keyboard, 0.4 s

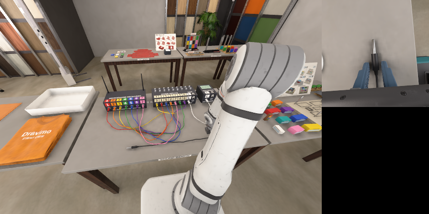R 348 624 391, 34 94 4, 14 -1 -99, 24. Base. Camera 1491, 0 68 74, 100 0 0

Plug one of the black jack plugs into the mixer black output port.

> f3
